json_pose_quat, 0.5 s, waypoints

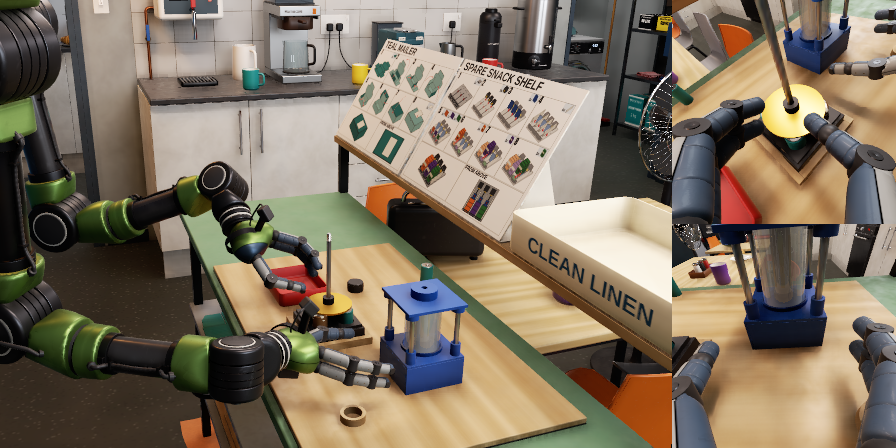R 545 -329 68, 96 1 -26, 1 -100 3, 123, tips 0 -71 145, 12 70 147, -12 69 147. L 517 -125 115, 69 -54 -48, -70 -65 -29, 36, tips 0 27 146, 12 -26 147, -12 -25 147. Base. Camera 166 -1206 644, 33 87 -35, 94 -35 1
{"right": {"position": [0.545, -0.329, 0.068], "rotation": [0.007, 0.794, 0.014, 0.607], "gripper": 0.123, "thumb": [0.000, -0.071, 0.145], "index": [0.012, 0.070, 0.147], "middle": [-0.012, 0.069, 0.147]}, "left": {"position": [0.517, -0.125, 0.115], "rotation": [0.082, 0.755, -0.411, 0.504], "gripper": 0.036, "thumb": [0.000, 0.027, 0.146], "index": [0.012, -0.026, 0.147], "middle": [-0.012, -0.025, 0.147]}, "base": [0.000, 0.000, 0.000]}

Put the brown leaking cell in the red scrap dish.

{"right": {"index": [0.012, 0.069, 0.147], "middle": [-0.012, 0.068, 0.147]}, "left": {"position": [0.514, -0.132, 0.110], "rotation": [0.084, 0.727, -0.438, 0.523], "middle": [-0.012, -0.026, 0.147]}}
